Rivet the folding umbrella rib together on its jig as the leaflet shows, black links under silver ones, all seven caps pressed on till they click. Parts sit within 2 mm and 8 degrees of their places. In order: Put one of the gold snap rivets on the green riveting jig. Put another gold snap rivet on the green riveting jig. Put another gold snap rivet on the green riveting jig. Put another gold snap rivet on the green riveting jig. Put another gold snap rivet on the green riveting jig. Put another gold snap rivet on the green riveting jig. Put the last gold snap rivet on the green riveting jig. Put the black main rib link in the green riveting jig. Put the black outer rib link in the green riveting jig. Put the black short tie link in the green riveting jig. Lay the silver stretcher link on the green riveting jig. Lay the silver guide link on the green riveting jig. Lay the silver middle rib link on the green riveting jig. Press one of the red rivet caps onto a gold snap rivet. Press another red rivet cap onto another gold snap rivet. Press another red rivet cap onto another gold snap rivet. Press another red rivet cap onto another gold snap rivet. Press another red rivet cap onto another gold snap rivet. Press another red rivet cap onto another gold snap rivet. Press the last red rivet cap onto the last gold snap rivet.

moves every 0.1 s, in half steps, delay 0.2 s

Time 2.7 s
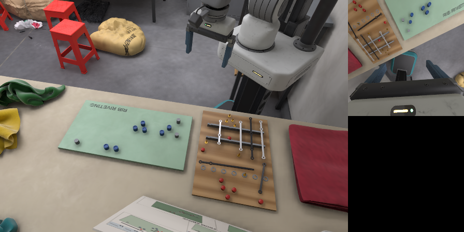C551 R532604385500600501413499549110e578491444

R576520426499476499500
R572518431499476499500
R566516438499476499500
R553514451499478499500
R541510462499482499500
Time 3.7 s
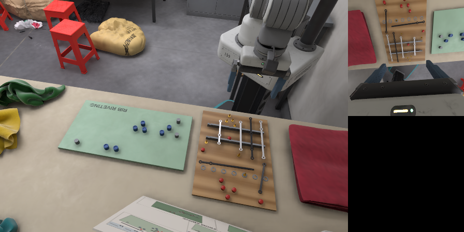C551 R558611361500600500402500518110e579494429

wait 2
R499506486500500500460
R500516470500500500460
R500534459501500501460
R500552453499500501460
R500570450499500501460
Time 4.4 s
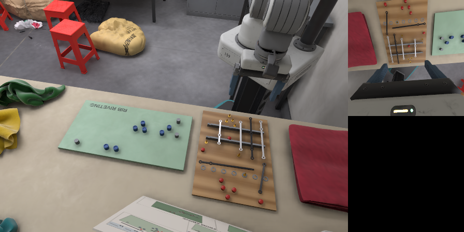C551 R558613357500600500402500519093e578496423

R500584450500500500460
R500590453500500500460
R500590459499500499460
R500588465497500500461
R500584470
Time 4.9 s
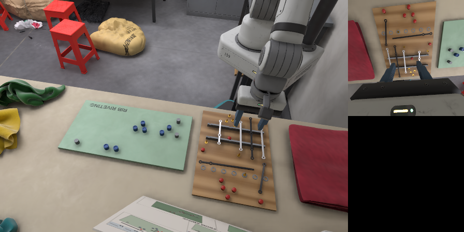C551 R557634344500600501402500519048e573508401

R501570479
R500552489500500500500
R500532497
R500516500
R500506500
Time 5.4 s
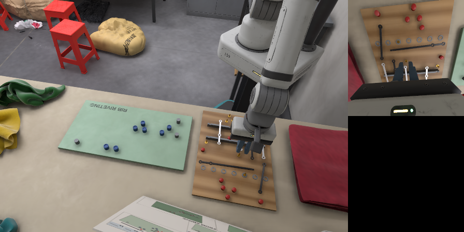C551 R557654338500600500402500519014e570519389

hold
hold
hold
hold
R500512500
R500522500
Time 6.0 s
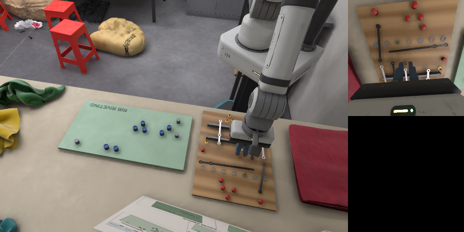C551 R557655338500600500402500519014e570519388

R500524500
R500518500
R500510500
R500506500
hold
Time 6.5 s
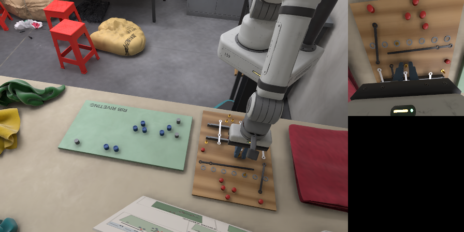C551 R557660338500600500402500519014e569522385

hold
R500500500500500500486
hold
hold
hold
hold
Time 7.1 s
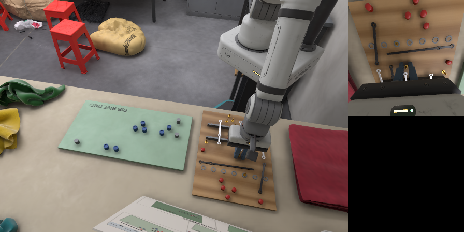C551 R557660338500600500402500519004e569523385

hold
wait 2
R500484500
R499466501
R493446505
R481436509
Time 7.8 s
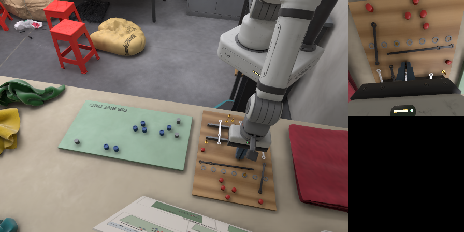C551 R557657338500600500402500519003e570520387

R450448522
R421470536
R404488542
R401496542500502500500
R403500543
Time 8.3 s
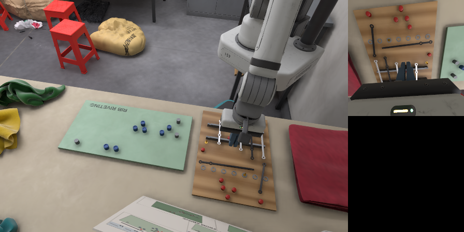C551 R544646344500600500402500519003e563513397

R403500543
R401500545
R403500543
R408502540
R418506536
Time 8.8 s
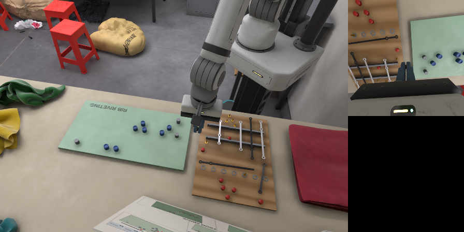C551 R518646355501600500402501519003e549515404

R437514529
R457520520
R478518509
R492514503
hold
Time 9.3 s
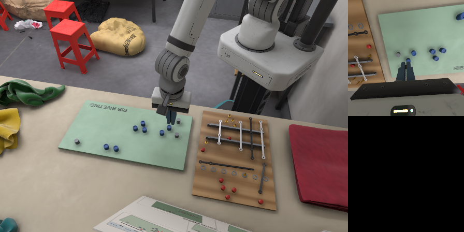C551 R501649363501600500402501520003e540519406

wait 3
R500500500
hold
hold
R501512499
R501522499
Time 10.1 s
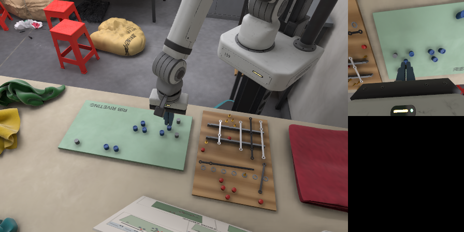C551 R500651363500600500402500519003e539519406

R500524500
R500518500
R500512500500498500500
R500508500
R501504501
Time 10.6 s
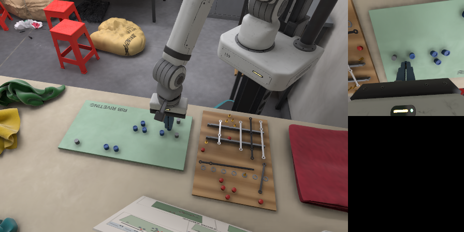C551 R500656363500600500402500519003e537522404

hold
R500500500
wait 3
R500500500500500500511
hold
hold
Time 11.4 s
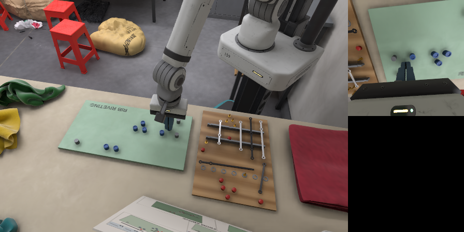C551 R500656363500600500402500519003e537522403

hold
hold
hold
R501484501
R503468500
R518454492
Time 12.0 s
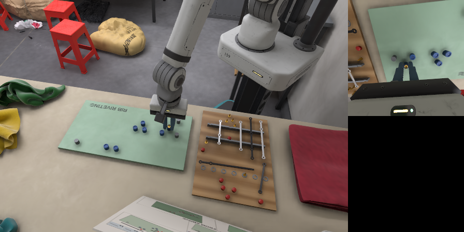C551 R500654363500600500402500519014e537522404

R536452484
R557466477
R571486470
R577496467
R578502469
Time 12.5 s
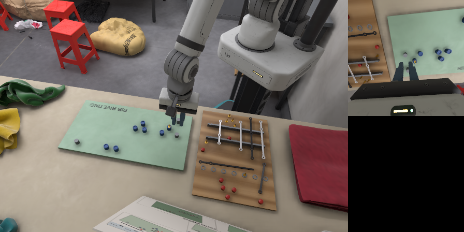C551 R514646357500600500402500519014e547515405

R575508469
R570518472
R552530480
R531538488
R513530495
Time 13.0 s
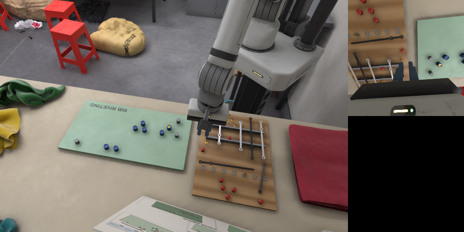C551 R530650351500600500402500519014e556516398

R504516498
R500506500
hold
hold
hold
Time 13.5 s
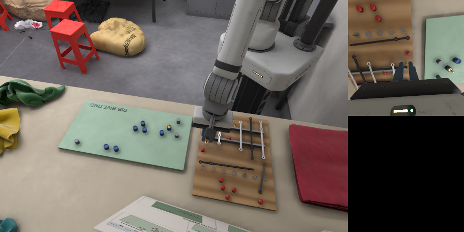C551 R532654350500600500402500519014e555518395

hold
R500512500
R500526500500502500500
R500526500
R501520501
R501510501
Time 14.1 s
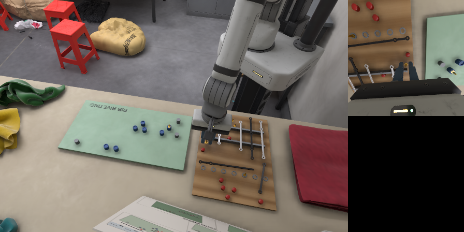C551 R532659350500600500402500520014e554521393

R500506500
hold
R500500500500500500486
hold
hold
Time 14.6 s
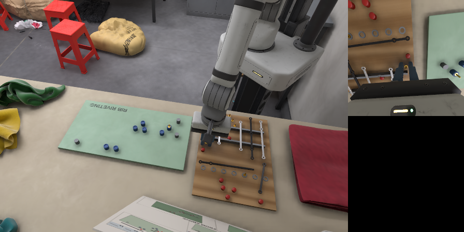C551 R532660350500600500402500520014e553522392

hold
hold
hold
R500484500
R499466501
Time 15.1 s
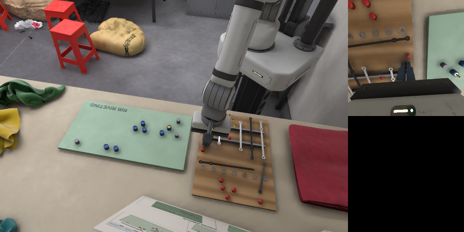C551 R532660350500600500402500519003e553522392

R492446503
R479438505
R449450510
R419470517
R400488519
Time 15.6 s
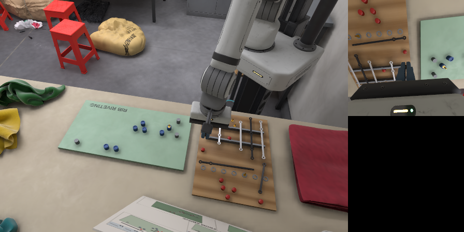C551 R524647352500600500402500519003e554515400

R400498519
R406502519
R413504517
R431514515
R451520509500500503500
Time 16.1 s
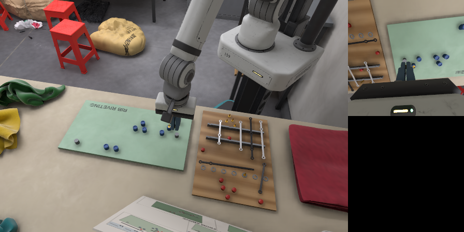C551 R499647357501600500402501519003e541519404

R475518504
R493512502
R499506501
R500502500
hold
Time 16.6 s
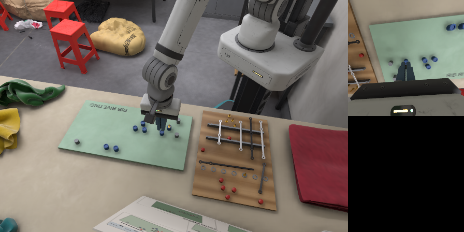C551 R494650358500600500402500519003e537523403

hold
hold
R500510500
R500522500
R500524500
R500518500499500499500
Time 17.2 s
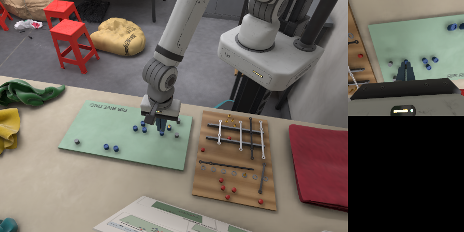C551 R494653358500600500402500519003e536524402

R500512500
R500508500
hold
hold
hold
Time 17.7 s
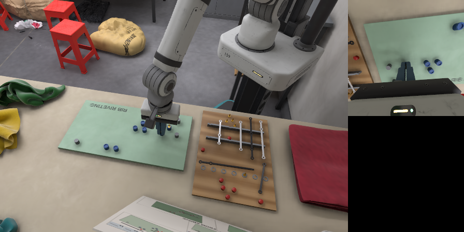C551 R494656358500600499402500519003e534526401

R500500500500500500511
hold
hold
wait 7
R501484501
R504468501
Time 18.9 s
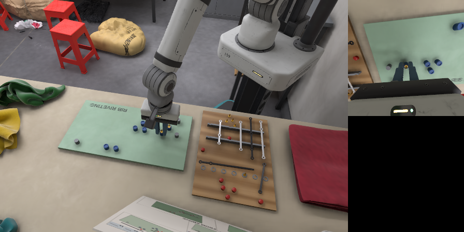C551 R494656358500600499402500519014e534526401

R519454506
R539452514
R560466523
R577486528
R585496529
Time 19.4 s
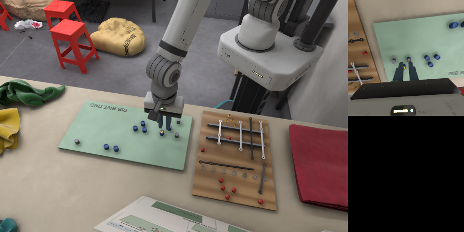C551 R500647360500600499402500519014e542517406

R586498531
R585500532
R586500531
R586500531
R586500531
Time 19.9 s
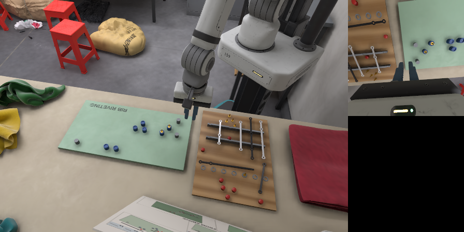C551 R523646368500600499402500519014e554509409

R585500532
R583500531
R582508529
R577518528
R556532519
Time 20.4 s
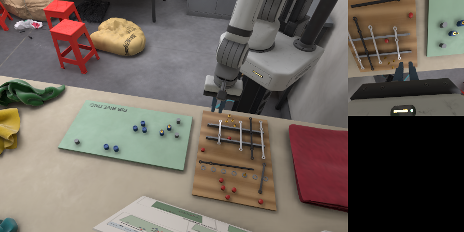C551 R548646377500600500402500520014e565503412

R532538510
R513530504
R504516501
R501506501
hold
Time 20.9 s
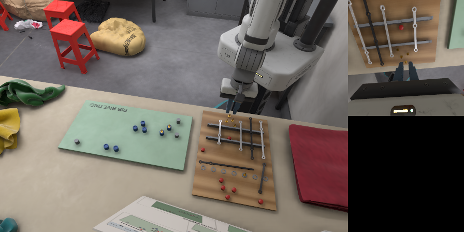C551 R556654380500600500402500519014e566507405

hold
hold
hold
R500514500
R499526501
R499526501
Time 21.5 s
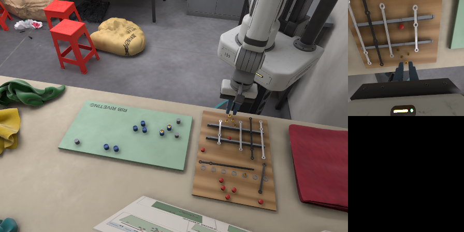C551 R556654380500600500402500520014e566507404

R500518500
R501512501
hold
R500502500
R500500500500500500486
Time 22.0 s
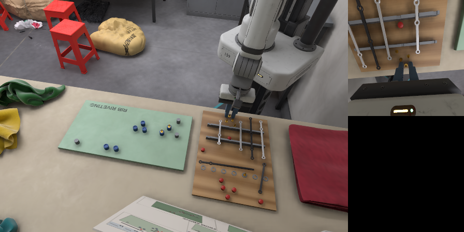C551 R556660380500600500402500520014e564511400

hold
hold
hold
hold
hold
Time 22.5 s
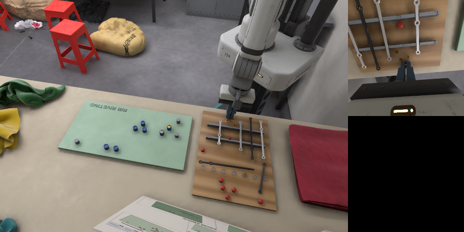C551 R556660380500600500402500520003e564511400

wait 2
R500484500
R499466501
R492446500
R479438497
R449452491
